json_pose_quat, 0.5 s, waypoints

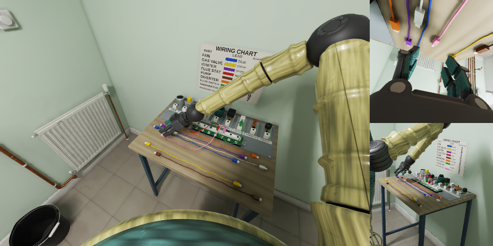R 707 126 85, 22 68 -70, -95 31 1, 63. Base. Camera 133 2 685, 72 2 -69, 3 -100 0
{"arm": {"position": [0.707, 0.126, 0.085], "rotation": [0.310, -0.540, 0.748, 0.230], "gripper": 0.063}, "base": [0.000, 0.000, 0.000]}

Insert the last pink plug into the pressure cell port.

{"arm": {"position": [0.707, 0.126, 0.071], "rotation": [0.327, -0.535, 0.742, 0.238]}}
